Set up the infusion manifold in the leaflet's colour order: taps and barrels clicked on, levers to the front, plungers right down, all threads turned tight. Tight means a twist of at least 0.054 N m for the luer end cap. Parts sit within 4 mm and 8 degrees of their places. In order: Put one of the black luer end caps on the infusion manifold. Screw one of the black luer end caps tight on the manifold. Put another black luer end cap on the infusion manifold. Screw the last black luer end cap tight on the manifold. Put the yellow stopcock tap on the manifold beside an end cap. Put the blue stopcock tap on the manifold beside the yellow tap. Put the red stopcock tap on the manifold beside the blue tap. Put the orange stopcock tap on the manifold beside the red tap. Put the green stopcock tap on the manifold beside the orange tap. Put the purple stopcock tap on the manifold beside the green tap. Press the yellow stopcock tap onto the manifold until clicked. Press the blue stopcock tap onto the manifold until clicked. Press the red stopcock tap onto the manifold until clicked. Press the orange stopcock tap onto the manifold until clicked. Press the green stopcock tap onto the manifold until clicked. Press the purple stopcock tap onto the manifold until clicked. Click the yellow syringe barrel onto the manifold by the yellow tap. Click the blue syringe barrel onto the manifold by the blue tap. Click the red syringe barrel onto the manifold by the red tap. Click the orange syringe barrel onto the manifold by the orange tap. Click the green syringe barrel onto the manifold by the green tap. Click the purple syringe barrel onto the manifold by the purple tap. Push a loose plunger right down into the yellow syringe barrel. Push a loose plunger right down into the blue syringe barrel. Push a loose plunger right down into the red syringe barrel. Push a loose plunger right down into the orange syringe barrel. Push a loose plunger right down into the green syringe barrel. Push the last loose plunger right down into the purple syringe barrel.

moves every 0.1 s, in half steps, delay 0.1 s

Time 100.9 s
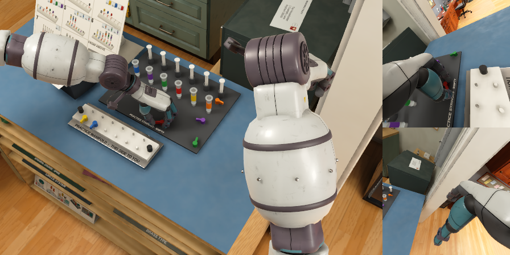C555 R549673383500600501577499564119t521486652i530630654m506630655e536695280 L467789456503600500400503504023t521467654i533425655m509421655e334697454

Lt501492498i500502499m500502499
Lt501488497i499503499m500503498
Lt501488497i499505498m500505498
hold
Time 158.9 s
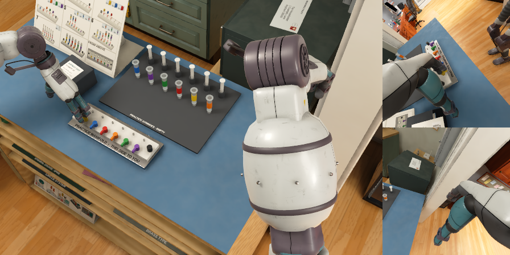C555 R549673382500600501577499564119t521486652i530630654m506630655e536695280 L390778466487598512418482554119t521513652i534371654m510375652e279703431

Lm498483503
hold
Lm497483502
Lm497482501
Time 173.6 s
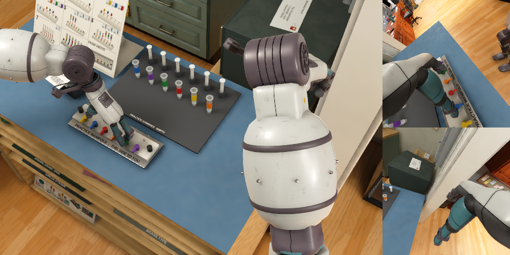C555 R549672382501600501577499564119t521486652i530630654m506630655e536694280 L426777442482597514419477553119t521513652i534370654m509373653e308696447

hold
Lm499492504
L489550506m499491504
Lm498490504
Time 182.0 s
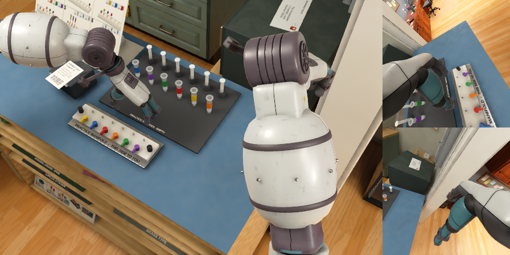C555 R549673383501600501577499564119t521486652i530630654m506630655e536694280 L451762448483598510407480530086t521492653i533387655m509384654e324688452

L594488565500462485500t500488500i500511500m500511500e557494509
L592494565499462484500t500490500i500511500m500511500e557492507
L590502566499462484500t500492500i500511500m500511500
L591508568500462485500t500492500i500511500m500511500
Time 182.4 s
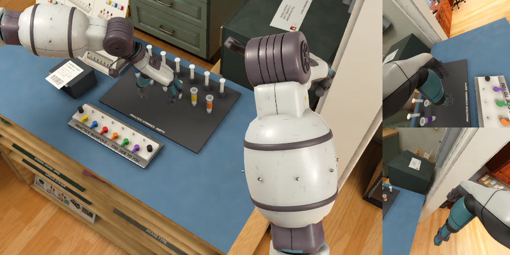C555 R549673383500600501577499564119t521486652i530630654m506630655e536694280 L470759461489599505401489504060t521479653i533401655m509398654e337686454

L592512565498462486500t500492500i500511500m500511500e568502503
L586520561498464488500t500493500i500505500m500511500e568504502
L576524555498468488500t500498500i500505500m500505500e565506500
L553532540499476492500t500497500i500503500m500505500
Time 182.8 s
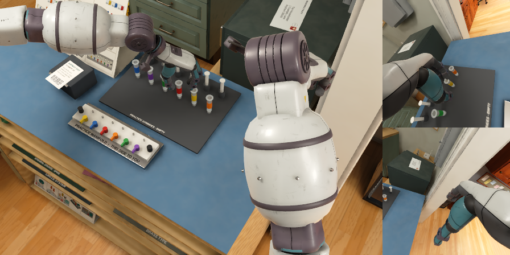C555 R549673383501600501577499564119t521486652i530630654m506630655e536694280 L488761474496600500402497478039t521471653i533412655m509412654e351686454

L531530526500484494500t501491498i500507499m500504499
L514526512t500499500i500502500m500501500
L504522505t500496499i500503499m500502499
L498516501t499503501i500498501m500500501
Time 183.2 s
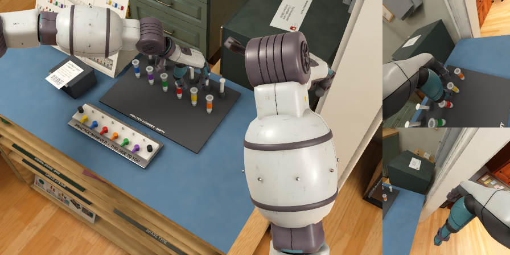C555 R549673383500600501577499564119t521486652i530630654m506630655e536694280 L495766478499600500405499469030t522466653i533417654m509415654e359688454

L498512501i500498500
hold
Lt500501500
hold
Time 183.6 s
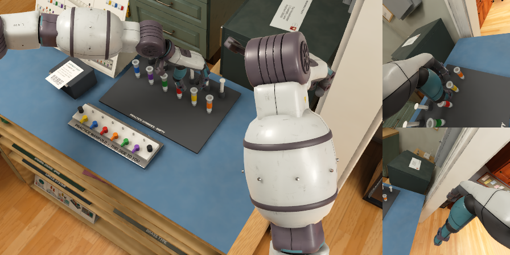C555 R549673383500600501577499564119t521486652i530630654m506630655e536694280 L494768478500600500405500469033t521469653i534415654m509415655e359689455

hold
L502508499
L504518499
L508532498
L510540499
L508544499e515514500
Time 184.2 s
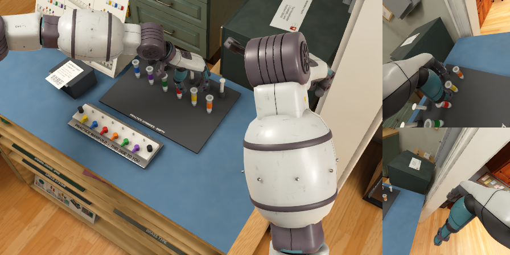C555 R549673383500600501577499564119t521486652i530630654m506630655e536695280 L495771478500600500405500469033t521469653i534415654m509415655e360691455

L506542500e510510499
L502532499
L499524498
hold
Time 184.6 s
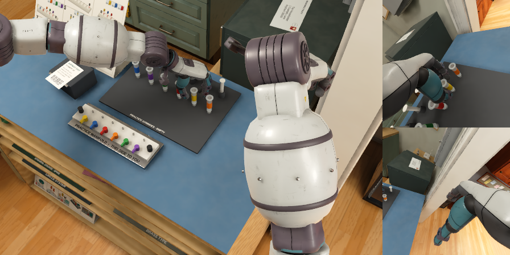C555 R549673383500600501577499564119t521486652i530630654m506630655e536695280 L496779478500600500405500469033t521469653i534415654m509415655e363693455

L500504500
hold
Lt500496500i500503500m500504500
Lt500495500i500504500m500506500
Lt500495500i500504500
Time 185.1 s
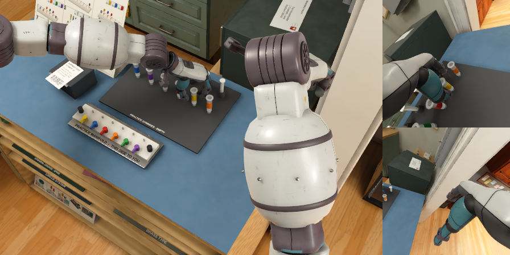C555 R549673383500600501577499564119t521486652i530630654m506630655e536695280 L496781478500600500405500469032t521468653i533415654m509416655e363694455

Lt500496500i500504500m500506499
Lt500496500i500504500m500506499
Lt500496500i500504500m500505500
Lt500496500i500504500m500504500
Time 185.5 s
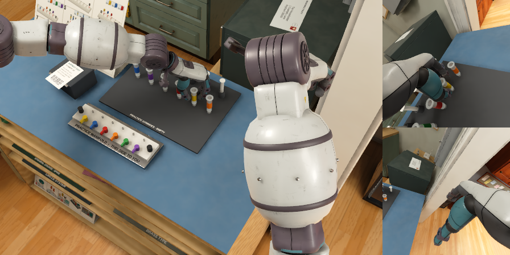C555 R549673383500600501577499564119t521486652i530630654m506630655e536695280 L496781478500600500405500469020t521462653i534421654m509424654e363694455

Lt500496500i500504500m500504500
Lt500496500i500504500m500505500
Lt500498500i500505500m500502500
Lt500501500i500505500m500499500
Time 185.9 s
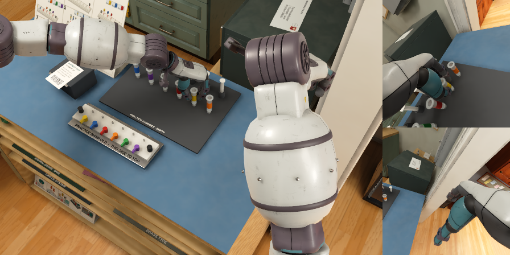C555 R549673383500600501577499564119t521486652i530630654m506630655e536695280 L496781478500600500405500469011t522458653i534425655m509428655e363694455

Lt500498499i500500499m500501499
Lt501490497i499502499m500505498
Lt501484495i499504498m500508497
Lt501487497m500506498
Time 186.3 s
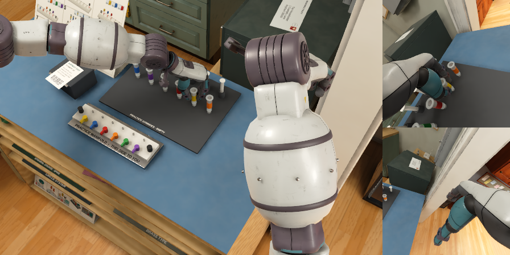C555 R549673383500600501577499564119t521486652i530630654m506630655e536695280 L496781478500600500405500469010t522458653i534427654m509429654e363694455

Lt501488497i499507498m500506498
hold
hold
Li499506498m499506497
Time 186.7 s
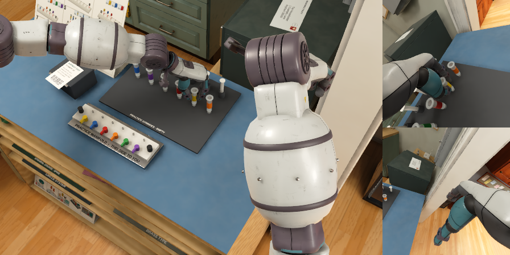C555 R549673383500600501577499564119t521486652i530630654m506630655e536695280 L496781478500600500405500469008t522456653i534427654m509430655e363694455

hold
hold
hold
L500494500
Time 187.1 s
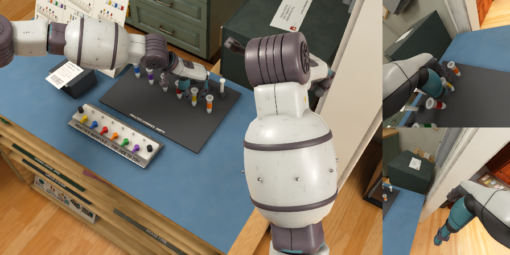C555 R549673383500600501577499564119t521486652i530630654m506630655e536695280 L496781478500600500405500469007t522456653i534427654m509430654e363694455

L500484500
L496466499
L485448499
L463438495e452470501
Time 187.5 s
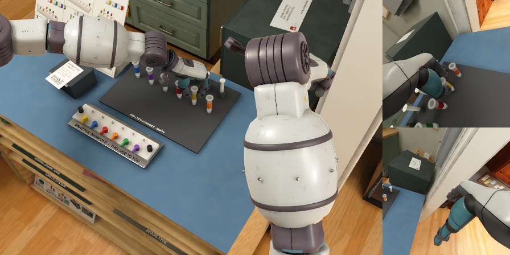C555 R549673383500600501577499564119t521486652i530630654m506630655e536695280 L496777478500600500405500469007t522456653i534427654m509430654e362693455

L434438491e427468500
L410448489e403480499
L397460487t501486495i498507497m500507497e394490496
L393474486t501484495i498508497e388498491
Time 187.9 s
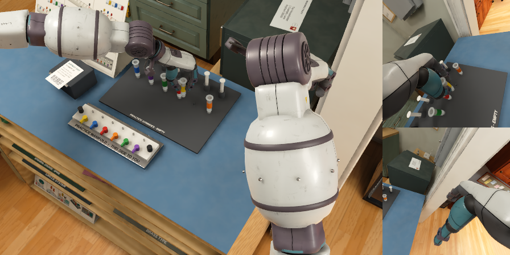C555 R549673383500600501577499564119t521486652i530630654m506630655e536694280 L485765476500600501405500469007t522456653i534427654m509430654e349688455

L391478488t501482494i498509497m500508496e386500486
L389488487e387508481
L389488487498500501500
L388498485t501483494
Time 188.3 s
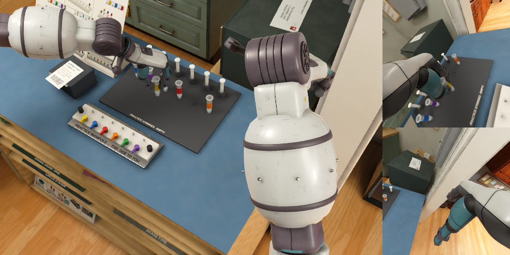C555 R549673383500600501577499564119t521486652i530630654m506630655e536694280 L463761474501600501405501469007t522456653i534427654m509430654e326688452

L388500485
L388502485
L386506486
L389512487
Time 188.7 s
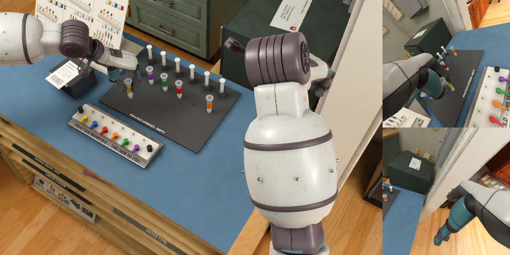C555 R549673383500600501577499564119t521486652i530630654m506630655e536694279 L441760470501600500405501469007t522456653i534427654m509430654e303693445

L389518487
L398524488
L410530489
L434532491e445524459
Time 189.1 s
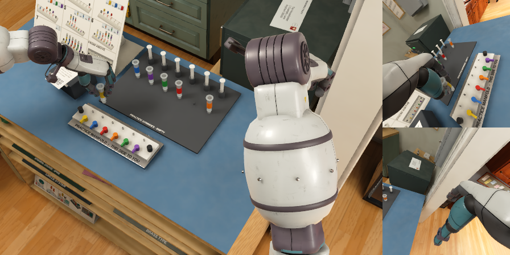C555 R549673383500600501577499564119t521486652i530630654m506630655e536694280 L418763468501600500405501469007t522456653i534427654m509430654e283700434

L461534496e469518474
L485528499e488510489
L496522499e497502499
L500516500e500500500
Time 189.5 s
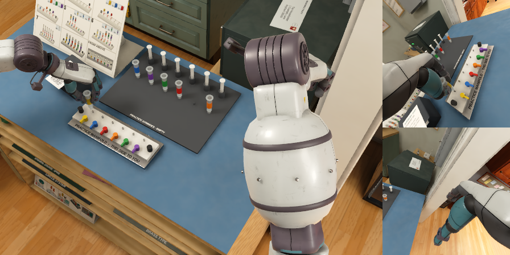C555 R549673383500600501577499564119t521486652i530630654m506630655e536695280 L409770466501600500405501469007t522456653i534427654m509430654e275704428

hold
L500504500
L500502500
L500502500
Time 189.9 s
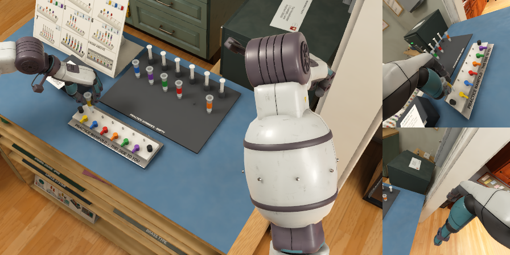C555 R549673383500600501577499564119t521486652i530630654m506630655e536695280 L409772466500600500405500469007t522456653i534427654m509430654e275704429

hold
hold
L499504503501500497500
L499508503503500495500
L499514503
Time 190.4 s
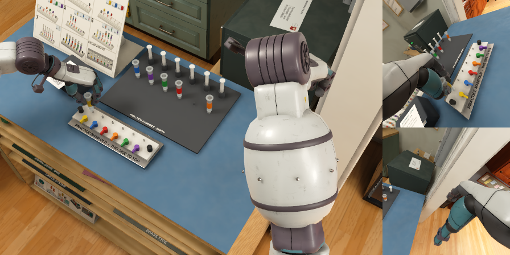C555 R549673383500600501577499564119t521486652i530630654m506630655e536695280 L409772466501600500405501469007t522456653i534427654m509430654e275704429

L498516501
L500516500
L500518500
hold
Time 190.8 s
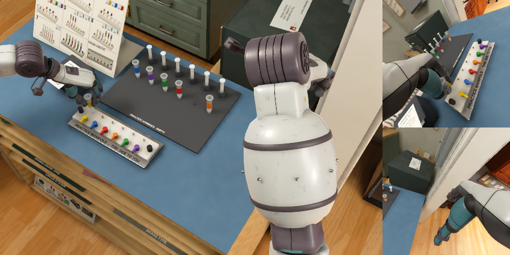C555 R549673383500600501577499564119t521486652i530630654m506630655e536695280 L409774467503600501405503469007t522455653i534427654m509430654e274704428

hold
hold
L498518501t502479492i498512495m499511495
L496526501t502477492
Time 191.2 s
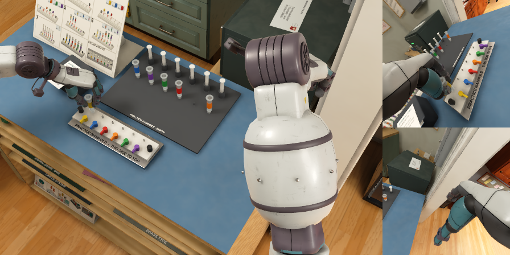C555 R549673383500600501577499564119t521486652i530630654m506630655e536695280 L409775467503600501405503469006t522455653i534427654m509430654e275704428

L496532501
L494534500t502476491i498511496
L496526501
L496526499
